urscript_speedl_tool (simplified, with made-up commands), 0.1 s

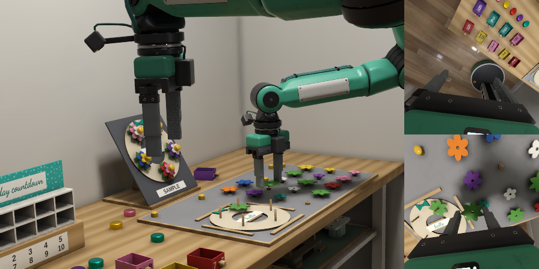R 151 414 1575, 0 100 0, 76 0 65, 53. L -60 173 912, 0 100 0, 19 0 98, 110. Base. Camera 483, -1 18 98, 100 4 0

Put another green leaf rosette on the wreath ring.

right: speedl(in_tool([-0.135, -0.120, 0.006, 0.00, 0.01, 0.37]), a=5)
right: rq_move(141)
left: speedl(in_tool([0.000, 0.000, 0.000, 0.00, 0.00, 0.00]), a=5)
left: rq_move(0)
set_base([0.000, 0.000, 0.00])
